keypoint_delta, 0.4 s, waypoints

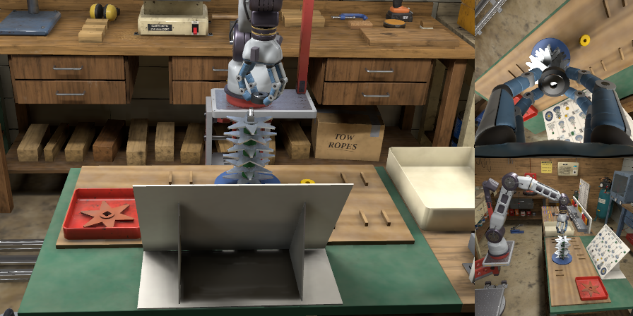R 77 568 1425, 1 100 0, 87 -1 -49, 35, tips 19 -25 146, 18 26 146, -18 25 146, -18 -25 146. Base. Camera 844, 1 47 89, 100 -3 0

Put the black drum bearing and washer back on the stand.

R477523487513500491488501508t499502499i500497499m500495498r500505499 B500500500
